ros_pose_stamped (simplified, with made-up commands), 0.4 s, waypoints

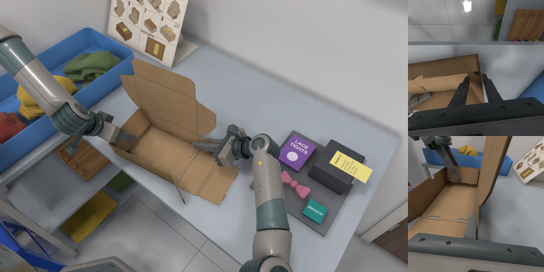R 676 -98 19, -6 87 -50, 100 4 -4, 3. L 564 115 45, 50 0 -87, -4 100 -3, 40. Base. Camera 230 -439 828, 49 34 -81, 54 -84 -3
right_pose: {position: {x: 0.6763, y: -0.0979, z: 0.0190}, orientation: {x: -0.605, y: -0.619, z: -0.335, w: 0.372}}
right_gripper: {position: 0.0027}
left_pose: {position: {x: 0.5641, y: 0.1152, z: 0.0446}, orientation: {x: -0.023, y: 0.966, z: -0.007, w: 0.258}}
left_gripper: {position: 0.0401}
base: {forward: 0.0000, left: 0.0000, turn_left: 0.000}

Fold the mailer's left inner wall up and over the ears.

right_pose: {position: {x: 0.6753, y: -0.0975, z: 0.0093}, orientation: {x: -0.608, y: -0.616, z: -0.334, w: 0.373}}
right_gripper: {position: 0.0000}
left_pose: {position: {x: 0.5605, y: 0.1287, z: 0.0360}, orientation: {x: -0.010, y: 0.953, z: 0.038, w: 0.299}}
left_gripper: {position: 0.0399}
